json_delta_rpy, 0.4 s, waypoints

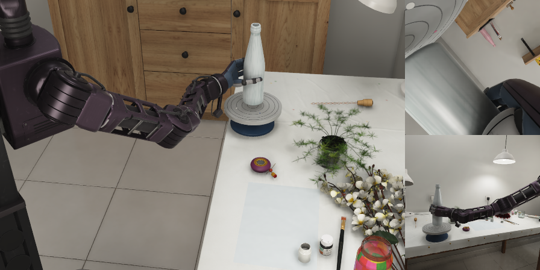R 721 -28 932, 80 -59 12, 60 80 -2, 51, tips 13 8 104, 18 71 105, 4 72 105, -10 74 102, -23 75 92. Camera -287 -1166 1809, 47 66 -59, 81 -59 -2

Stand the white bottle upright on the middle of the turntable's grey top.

{"arm": {"position": {"x": 0.7, "y": -0.2, "z": -17.1}, "rotation": {"roll": -0.3, "pitch": 0.2, "yaw": 0.2}, "grip": 0.44, "thumb": {"thumb_x": -0.6, "thumb_y": 40.1, "thumb_z": -11.9}, "index": {"index_x": -1.6, "index_y": -22.1, "index_z": -3.6}, "middle": {"middle_x": -0.7, "middle_y": -13.3, "middle_z": -2.8}, "ring": {"ring_x": 0.2, "ring_y": -7.0, "ring_z": -0.4}, "little": {"little_x": 0.7, "little_y": -3.6, "little_z": 0.9}}}
